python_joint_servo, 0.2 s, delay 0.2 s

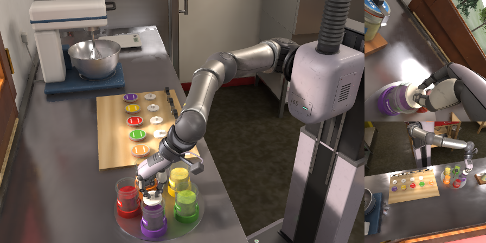R joints 100 -3 74 45 -107 -73 73, 664 53 992, 0 0 -100, 94 -34 0, 2, tips 12 28 104, 14 48 105, 6 38 53, -8 36 47. Torso joints 768. Base. Camera 964 690 1658, -44 -72 -55, -85 52 0
arm.servo_j([1.743, -0.052, 1.300, 0.787, -1.867, -1.266, 1.274])
arm.gripper.move(0.002)
arm.move_thumb(0.012, 0.028, 0.104)
arm.move_index(0.014, 0.048, 0.105)
arm.move_middle(0.006, 0.038, 0.053)
arm.move_ring(-0.008, 0.036, 0.047)
torso.move(0.768)
base.move(0.000, 0.000, 0.000)

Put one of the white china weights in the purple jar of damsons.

arm.servo_j([1.709, -0.052, 1.270, 0.800, -1.882, -1.232, 1.311])
arm.gripper.move(0.001)
arm.move_thumb(0.015, 0.040, 0.100)
arm.move_index(0.015, 0.037, 0.101)
